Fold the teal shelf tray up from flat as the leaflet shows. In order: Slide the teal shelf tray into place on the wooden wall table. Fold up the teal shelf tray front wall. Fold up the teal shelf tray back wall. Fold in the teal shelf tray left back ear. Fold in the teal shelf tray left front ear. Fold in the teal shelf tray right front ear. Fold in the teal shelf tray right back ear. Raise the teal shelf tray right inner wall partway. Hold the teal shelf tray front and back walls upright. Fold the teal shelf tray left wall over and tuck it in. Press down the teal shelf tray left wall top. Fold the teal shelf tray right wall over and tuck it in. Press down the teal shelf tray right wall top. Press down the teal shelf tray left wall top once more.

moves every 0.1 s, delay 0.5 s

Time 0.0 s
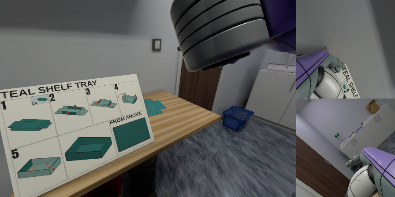C524 R536501333489517598599500511096t515488623i521606624m504606625r487607622e584475270 L413515285554488584576464446096t515512623i521394624m504394625r487393622e393573189 E470523

hold
R500498500 L500498500
R501493499e499490495 L500492499e501493500
R501485499e498481491 L501485499e502487500
R501479498e497475490 L501479499e502481500
R500475499e498475491 L500476500500500500500e501477501
R500472500e499475491 L499472500e500474503
R500474500e498475492 L500474500e501476502
R500477500501500500500e498476494 L500477500e501478501
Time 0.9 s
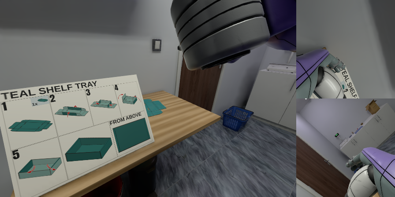C524 R536500333489516598599500511096t515488623i521606624m504606625r487607622e583474269 L413514286554488584576465446096t515512623i521394624m504394625r487393622e392573190 E470523

R500479500e498478495 L500478500e502480501
R500479500e498478495 L500479500e502481501
R500479500e498477495 L500479500e502480501
R500480500e498478496 L500480500e502481500
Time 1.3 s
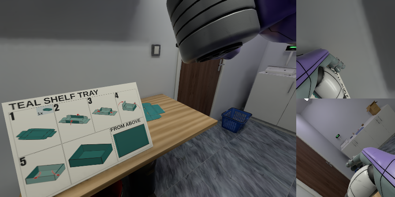C524 R535498335489516598599500511096t515488623i521606624m504606625r487607622e581473267 L412513288554488583576465446096t515512623i521394624m504394625r487393622e391572193 E470523

R500480500e499479497 L500480500e502481501
R499478500e500479497 L500479501e502480501
R499480501e499479499 L500480501e502481501
R499482501499500500500e499480501 L500482500e503482500
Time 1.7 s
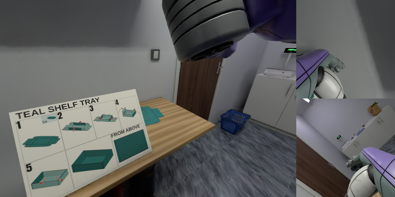C524 R534498337489515598599500511096t515488623i521606624m504606625r487607622e580472266 L411512289554488583576465446096t515512623i521394624m504394625r487393622e391572195 E470523

R500486501e499480502 L499486500e505486498
R500492501e499485503 L499492501e505491499
Le503498500
hold
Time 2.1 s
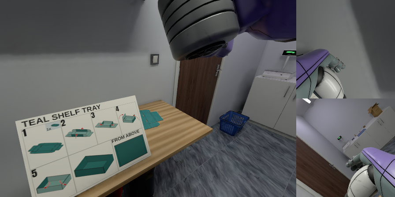C524 R533498338489516598599500511096t515488623i521606624m504606625r487607622e578472267 L410512291554488584576465446096t515512623i521394624m504394625r487393622e391572197 E470523

hold
hold
R500499500
E493506
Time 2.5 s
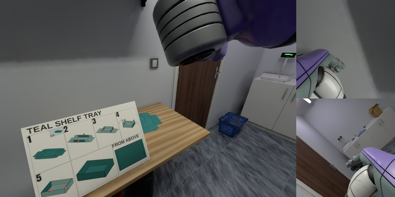C524 R532501340489516598599500511096t515488623i521606624m504606625r487607622e577472269 L409515293554488584576464446096t515512623i521394624m504394625r487393622e392575198 E470523

E470527
E438556
E411581
E400590
E412579
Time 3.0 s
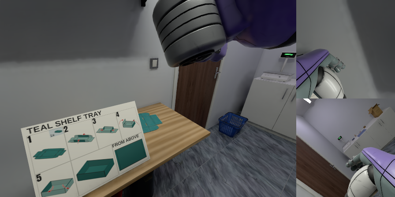C524 R532500340489516598599500511096t515488623i521606624m504606625r487607622e577472269 L409515293554488584576465446096t515512623i521394624m504394625r487393622e392574198 E470523

E441553
hold
hold
hold
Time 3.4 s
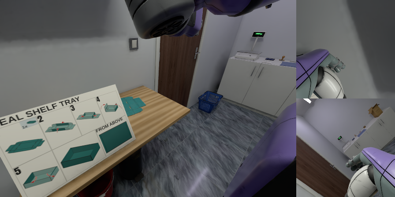C537 R502495346465516592593500536096t515488623i521606624m504606625r487607622e563466289 L395509269531488594588465467096t515512623i521394624m504394625r487393622e402569173 E455537

hold
hold
hold
hold
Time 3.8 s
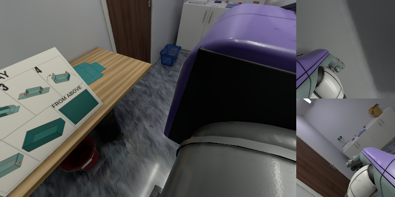C550 R472490345443516580581500558096t515488623i521606624m504606625r487607622e546462305 L388504243506488599593465490096t515512623i521394624m504394625r487393622e419564152 E441550

Re500506510
Re499511519
Re498512519
hold
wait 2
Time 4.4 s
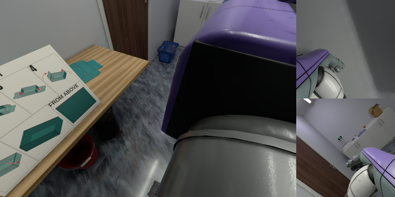C550 R471489345442516580581500559096t515488623i521606624m504606625r487607622e545462307 L388504242505488599593465491096t515512623i521394624m504394625r487393622e420564152 E441550

hold
B500498501
B500495502
B500492502
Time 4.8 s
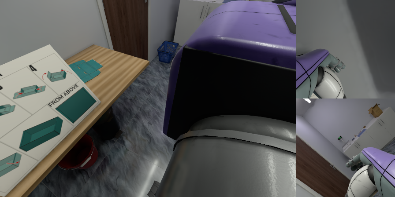C550 R471489345442516580581500558096t515488623i521606624m504606625r487607622e545465311 L388504242505488599593465491096t515512623i521394624m504394625r487393622e420564152 E441550

B501490503
B501488504
B501486505
B501484505
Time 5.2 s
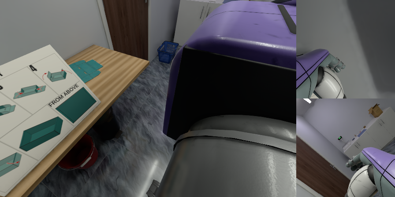C550 R471489345442516580581500558096t515488623i521606624m504606625r487607622e545465312 L388504242505488599593465491096t515512623i521394624m504394625r487393622e420564152 E441550

B501482506
B501479507
B501477508
B502475509
